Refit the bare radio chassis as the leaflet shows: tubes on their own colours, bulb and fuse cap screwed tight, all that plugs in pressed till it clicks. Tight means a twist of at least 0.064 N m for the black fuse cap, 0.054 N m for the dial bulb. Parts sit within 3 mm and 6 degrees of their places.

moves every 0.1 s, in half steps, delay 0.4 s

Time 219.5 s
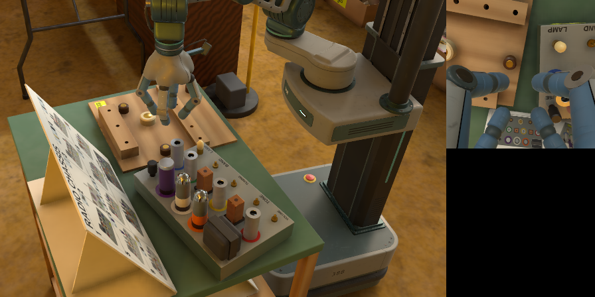C541 R478685497500600499485499401043t500469657i531500657m500531657r469500657e515630554

R500528500
hold
hold
hold
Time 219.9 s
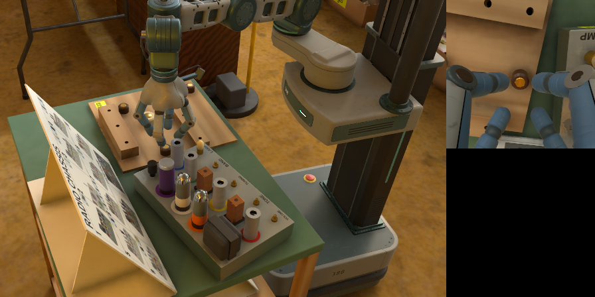C541 R476704501500600499484499401043t500469657i531500657m500531657r469500657e513648556

R500512500502502501500
R502524501
R502530501
R501526503500502500500
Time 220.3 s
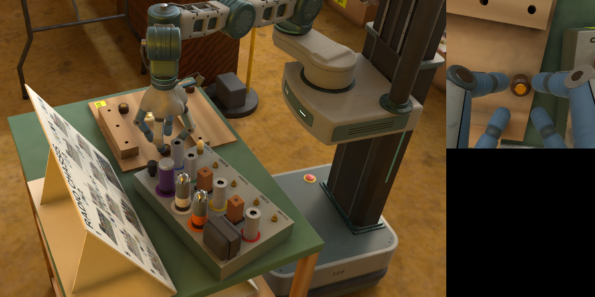C541 R476708501500600499484499401043t500469657i531500657m500531657r469500657e513651556

R502520501
R501514498
R500508500
hold
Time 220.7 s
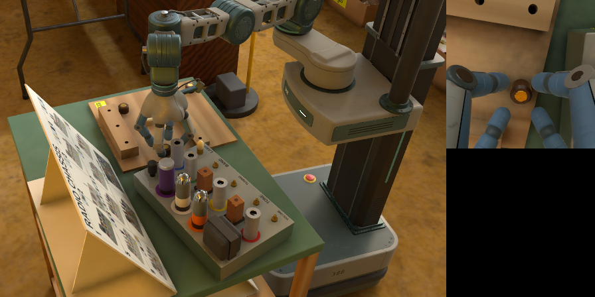C541 R476712501500600500483500401043t500469657i531500657m500531657r469500657e513656556

hold
hold
Rt500505500i496500500m500495500r504500500
hold
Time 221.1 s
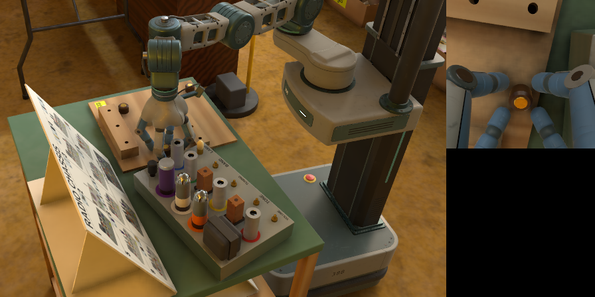C541 R476715501500600500483500402043t500469657i531500657m500531657r469500657e513659556

R501500498t500505500i496500500r504500500
Rt500505500i496500500m500495500r504500500
Rt500505500i496500500r504500500
Rt500505500i496500500m500495500r504500500
Rt500505500i496500500m500495500r504500500
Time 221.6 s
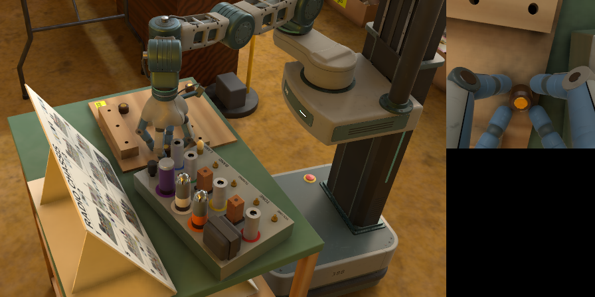C541 R476715501500600500483500402035t500473657i528500657m500527657r472500657e514659556

Rt500501500i496500500m500500501r504500500
Ri496500500m500500499r504500500
R500496500t500505498i496500498m500494497r504500498
R502480501t500512495i487500493m500483492r513500493
